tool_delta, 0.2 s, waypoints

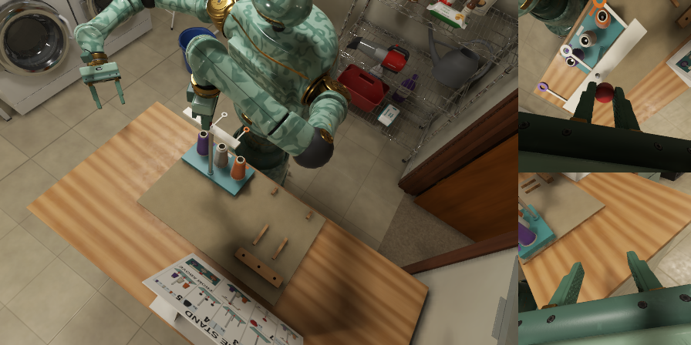R -372 849 673, 33 58 -75, -91 -1 -40, 63. L -39 647 485, 0 100 0, -14 0 -99, 25. Base. Camera 994, 13 88 46, 99 -15 0

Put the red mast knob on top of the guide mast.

R501499500501500500500 L495489504501500500496 B500500500
